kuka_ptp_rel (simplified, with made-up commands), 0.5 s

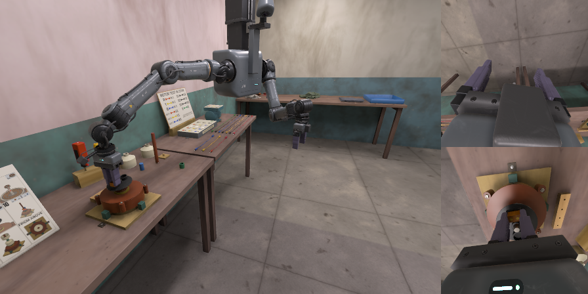R joints -18 97 -66 43 -10 53 -31, 81 -897 946, 0 -1 -100, -90 -45 0, 25. L joints 24 -10 -40 89 19 -115 27, 461 -45 949, 0 0 -100, 7 -100 0, 94. Torso joints 488. Base. Camera 890 -1097 1374, -65 66 -38, 72 70 -3

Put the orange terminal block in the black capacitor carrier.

R: PTP_REL {A1 -20.86, A2 -2.32, A3 20.50, A4 -5.64, A5 -1.49, A6 4.33, A7 -1.06}
R: GRIP(0.0)
